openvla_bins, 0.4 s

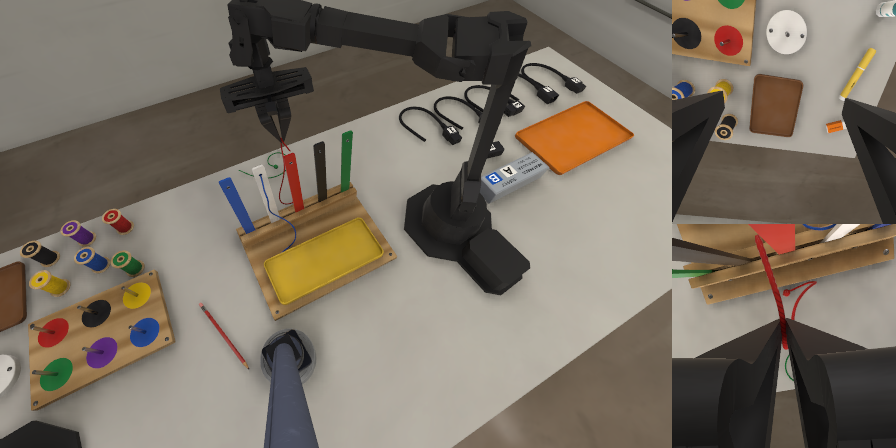R -106 -169 586, 9 60 80, -95 29 -11, 2. L -646 112 316, 0 52 85, -83 47 -29, 66. Camera 651, 0 -50 -87

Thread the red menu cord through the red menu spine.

128 128 128 128 128 128 6 128 128 128 128 128 128 255
